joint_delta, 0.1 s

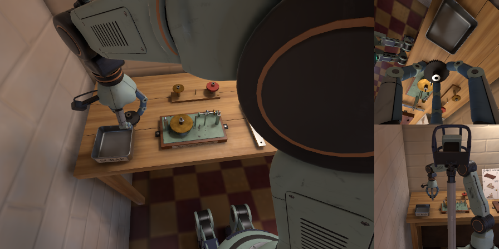R joints -43 15 87 -9 69 47, 370 328 171, 1 0 -100, 100 -2 1, 46, tips 0 -32 146, 26 15 146, -27 15 146. Torso joints 158. Base. Camera 51 200 575, 55 -8 -83, -14 -99 0

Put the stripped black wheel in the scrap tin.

R458550440502514535485t500510497i487493495m512491495 B500500500
